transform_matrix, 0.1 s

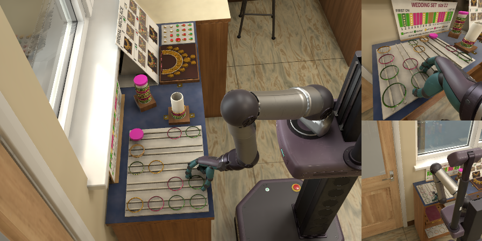R 453 79 24, 46 35 -82, 68 -73 7, 61, tips 16 8 125, 23 84 125, 6 83 125, -9 41 66, -21 39 59. Base. Camera 451 798 1297, 3 -62 -78, -100 3 -6
matrix: 0.575 0.676 0.461 0.453 0.586 -0.733 0.345 0.079 0.571 0.072 -0.817 0.024; gripper: 0.061; thumb: 0.016 0.008 0.125; index: 0.023 0.084 0.125; middle: 0.006 0.083 0.125; ring: -0.009 0.041 0.066; little: -0.021 0.039 0.059
base: 0.000 0.000 0.000

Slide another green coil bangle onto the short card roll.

matrix: 0.575 0.676 0.461 0.452 0.586 -0.733 0.345 0.079 0.571 0.071 -0.818 0.023; gripper: 0.057; thumb: 0.015 0.009 0.125; index: 0.023 0.080 0.125; middle: 0.006 0.081 0.125; ring: -0.010 0.041 0.066
